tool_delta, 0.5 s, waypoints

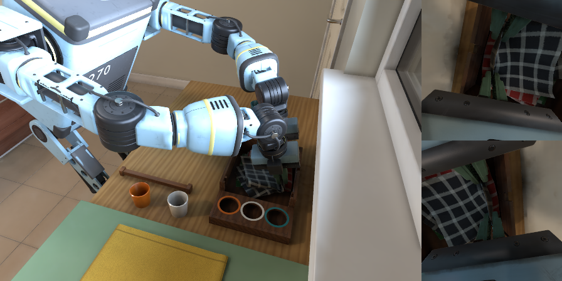R 190 559 538, 33 94 10, 93 -30 -24, 6. L 208 565 621, 24 94 -24, -93 29 23, 6. Base. Camera 605, 0 62 78, 100 0 0

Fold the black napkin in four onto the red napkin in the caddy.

R503501490502500500495 L502497490498500499495
